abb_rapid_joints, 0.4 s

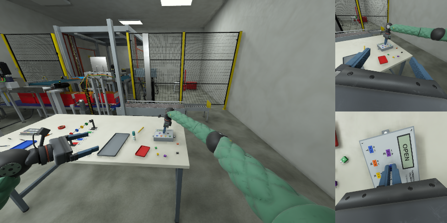R joints 75 13 -68 42 -101 82 -55, 1073 -87 66, 5 26 -97, 98 -17 0, 7. L joints 7 44 13 140 -103 57 -16, 606 288 335, 69 -70 -19, -73 -67 -16, 110. Torso joints 706. Camera 153 -7 653, 92 -11 -38, -12 -99 0
T_ROB_R: MoveAbsJ [75.0,12.9,-67.9,41.8,-101.4,81.6,-55.1], vmax, fine, tool0;
T_ROB_R: g_MoveTo 6.9;
T_ROB_L: MoveAbsJ [6.8,43.9,12.7,139.8,-103.0,56.9,-15.8], vmax, fine, tool0;
T_ROB_L: g_MoveTo 110.0;
Set_torso [706.2];

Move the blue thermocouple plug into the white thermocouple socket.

T_ROB_R: MoveAbsJ [75.0,12.8,-68.1,41.7,-101.4,81.9,-55.1], vmax, fine, tool0;
T_ROB_R: g_MoveTo 0.0;
T_ROB_L: MoveAbsJ [6.9,43.9,12.7,139.8,-103.0,57.0,-15.7], vmax, fine, tool0;
